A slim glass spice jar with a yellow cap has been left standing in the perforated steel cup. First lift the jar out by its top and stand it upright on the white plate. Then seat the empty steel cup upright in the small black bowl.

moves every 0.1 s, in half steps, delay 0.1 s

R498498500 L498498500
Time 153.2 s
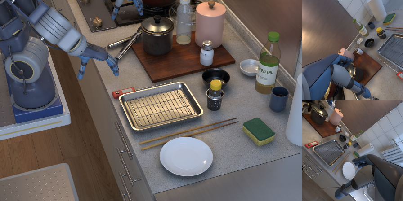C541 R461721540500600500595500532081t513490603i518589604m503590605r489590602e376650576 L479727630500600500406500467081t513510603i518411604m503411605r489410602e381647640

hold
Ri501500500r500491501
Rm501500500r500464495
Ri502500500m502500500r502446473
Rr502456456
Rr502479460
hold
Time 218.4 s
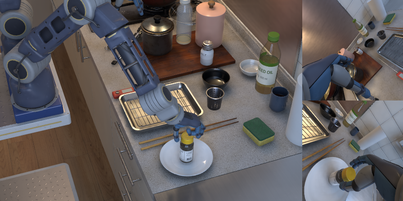C541 R527772525500600500595500532053t513507604i520572605m505572606r492534555e457672553 L479727630500600500406500467081t513510603i518411604m503411605r489410602e381647640

R498480500t500488500i500512500m500512500
R498462502
R503446516
R513440533e485476539
R525458558
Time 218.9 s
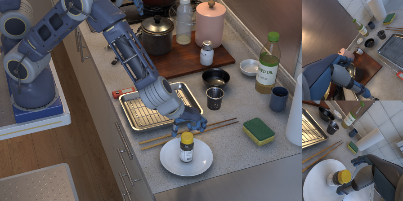C541 R527765526500600500595500532075t512496605i520583606m505583606r492534555e454669555 L479727630500600500406500467081t513510603i518411604m503411605r489410602e381647640

R535482583
R538496593
R540500593
R540502595
R540502595
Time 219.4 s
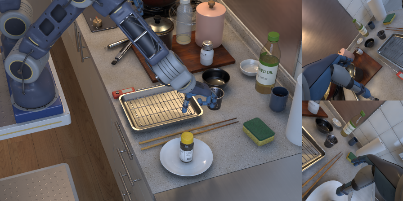C541 R537760548500600500595500532076t512495604i520584605m505583606r492534555e455666567 L479727630500600500406500467081t513510603i518411604m503411605r489410602e381647640

R540502593
R538504593
R538508593
R538514591
R535522581
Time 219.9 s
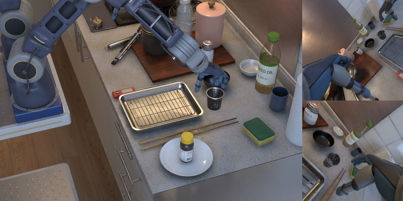C541 R549761574500600500595500532076t512495604i520584605m505583606r492534555e460670580 L479727630500600500406500467081t513510603i518411604m503411605r489410602e381647640

R528530566e525530540
R517532541
R508528519
R501514506
hold
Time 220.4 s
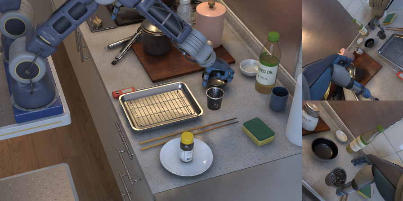C541 R556770589500600500595500532077t512495604i520584605m505583606r492534555e466676588 L479727630500600500406500467081t513510603i518411604m503411605r489410602e381647640

hold
R498498498
hold
hold
hold
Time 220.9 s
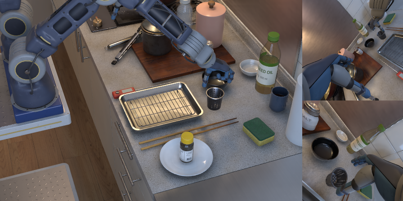C541 R556770590500600500595500532077t512495604i520584605m505583606r492534555e466677588 L479727630500600500406500467081t513510603i518411604m503411605r489410602e381647640

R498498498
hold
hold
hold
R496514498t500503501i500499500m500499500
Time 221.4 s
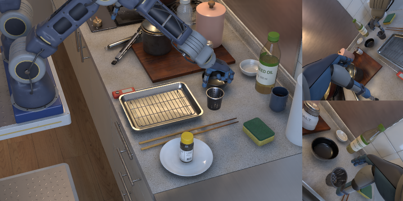C541 R556770589500600500595500532077t512495604i520584605m505583606r492534555e466677588 L479727630500600500406500467081t513510603i518411604m503411605r489410602e381647640

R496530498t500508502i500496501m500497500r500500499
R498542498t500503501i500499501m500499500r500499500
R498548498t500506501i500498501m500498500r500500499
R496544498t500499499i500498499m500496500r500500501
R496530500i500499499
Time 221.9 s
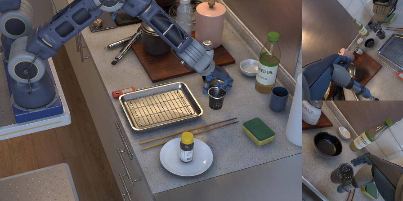C541 R556779589500600500595500532070t513500606i520582606m505582606r492534555e470680584 L479727630500600500406500467081t513510603i518411604m503411605r489410602e381647640

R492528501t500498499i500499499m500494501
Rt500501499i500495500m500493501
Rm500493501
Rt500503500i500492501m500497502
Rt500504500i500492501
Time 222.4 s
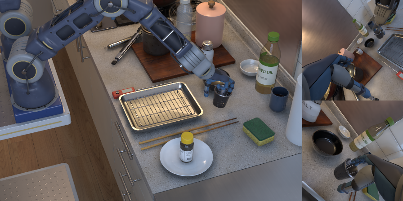C541 R557781589503600500595497532071t513501605i520583604m505585604r492534556e471681580 L479727630500600500406500467081t513510603i518411604m503411605r489410602e381647640

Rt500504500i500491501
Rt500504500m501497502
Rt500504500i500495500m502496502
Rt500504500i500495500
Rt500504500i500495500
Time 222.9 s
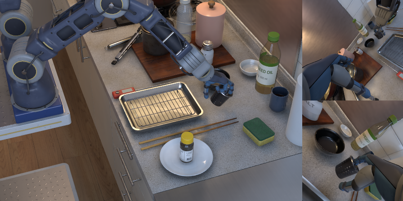C541 R556784589501600500595499532063t513506605i520574605m505588605r492534556e472682580 L479727630500600500406500467081t513510603i518411604m503411605r489410602e381647640

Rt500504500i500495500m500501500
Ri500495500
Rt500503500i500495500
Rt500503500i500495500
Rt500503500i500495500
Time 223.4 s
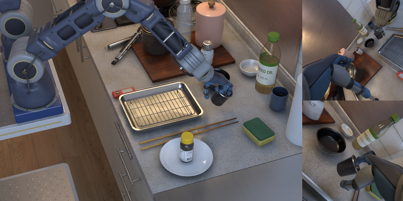C541 R555784589500600500595500532055t513511605i520566605m506589605r492534556e472682581 L479727630500600500406500467081t513510603i518411604m503411605r489410602e381647640

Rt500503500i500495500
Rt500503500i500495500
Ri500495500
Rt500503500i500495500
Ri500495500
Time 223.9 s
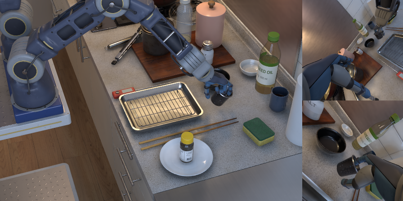C541 R555784589500600500595500532047t513515605i520559605m505589605r492534556e472682581 L479727630500600500406500467081t513510603i518411604m503411605r489410602e381647640

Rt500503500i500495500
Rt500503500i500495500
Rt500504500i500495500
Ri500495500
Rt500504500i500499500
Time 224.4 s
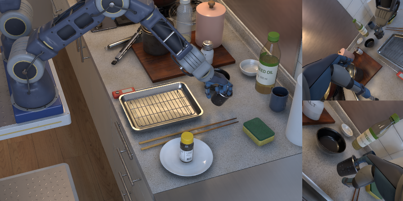C541 R555784589500600500595500532039t513519605i520552606m506589605r492534556e472682581 L479727630500600500406500467081t513510603i518411604m503411605r489410602e381647640

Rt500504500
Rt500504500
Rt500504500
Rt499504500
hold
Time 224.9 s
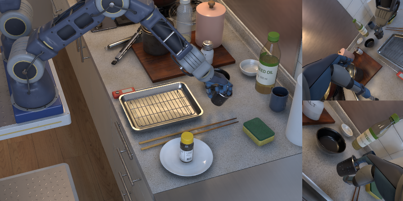C541 R555784589500600500595500532033t513524605i520551606m506588606r492534556e472682581 L479727630500600500406500467081t513510603i518411604m503411605r489410602e381647640

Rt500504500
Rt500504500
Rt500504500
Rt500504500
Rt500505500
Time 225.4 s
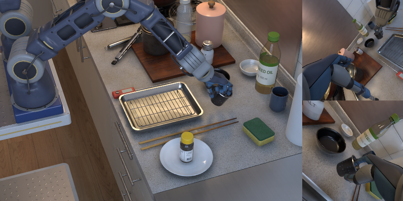C541 R555784589500600500595500532028t513530605i520551606m506588606r492534556e472682581 L479727630500600500406500467081t513510603i518411604m503411605r489410602e381647640

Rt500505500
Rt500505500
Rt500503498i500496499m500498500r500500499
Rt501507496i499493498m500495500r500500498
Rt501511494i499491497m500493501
